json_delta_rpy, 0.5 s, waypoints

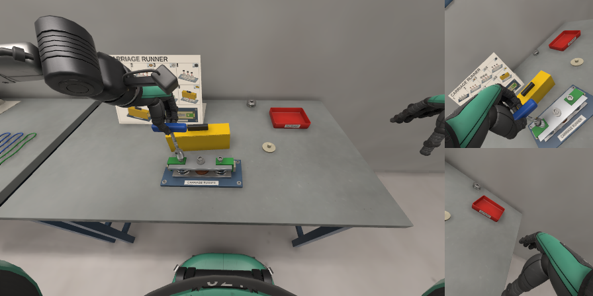R 428 -480 1021, 1 0 -100, 99 -14 1, 96, tips 15 -12 123, 21 106 124, 4 106 125, -13 107 122, -28 104 102. L 429 146 1033, 2 -2 -100, -99 16 -2, 14, tips 15 -31 124, 20 -62 124, 4 -59 125, -12 -57 121, -27 -59 110. Base. Camera 138 1 1289, 65 2 -76, 2 -100 0

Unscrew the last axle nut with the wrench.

{"right": {"position": {"x": -0.1, "y": 0.4, "z": 0.3}, "thumb": {"thumb_x": -0.1, "thumb_y": 0.1, "thumb_z": 0.0}, "index": {"index_x": 0.0, "index_y": -0.1, "index_z": 0.0}, "middle": {"middle_x": 0.0, "middle_y": -0.1, "middle_z": 0.0}, "ring": {"ring_x": 0.0, "ring_y": -0.1, "ring_z": 0.0}, "little": {"little_x": 0.0, "little_y": -0.1, "little_z": 0.1}}, "left": {"position": {"x": -0.1, "y": -0.3, "z": -8.4}, "rotation": {"roll": 0.0, "pitch": 0.9, "yaw": 0.9}, "grip": 0.00, "thumb": {"thumb_x": -4.1, "thumb_y": -23.2, "thumb_z": -9.1}, "index": {"index_x": -0.1, "index_y": 11.5, "index_z": -4.0}, "middle": {"middle_x": 0.5, "middle_y": 8.5, "middle_z": -3.9}, "ring": {"ring_x": 0.7, "ring_y": 5.1, "ring_z": -2.0}, "little": {"little_x": -0.1, "little_y": 0.2, "little_z": 0.0}}, "base": {"forward": 0.3, "left": 0.2, "turn_left": 0.0}}
